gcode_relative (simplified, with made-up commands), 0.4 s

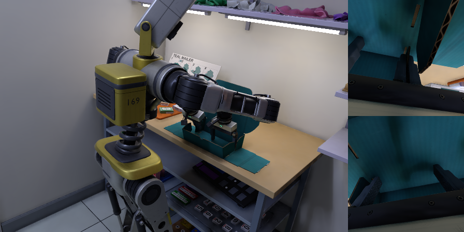R 456 -47 16, 19 3 -98, -15 99 0, 109. L 434 107 36, 51 6 -86, -12 99 0, 3. Base. Camera -516 -812 660, 59 70 -40, 78 -62 8

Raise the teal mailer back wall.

T1 G91 G1 X-16.8 Y4.5 Z49.6 A-0.1 B1.6 C-0.3 S109.8
T2 G91 G1 X-2.7 Y-0.7 Z-3.5 A0.0 B0.0 C0.0 S3.7
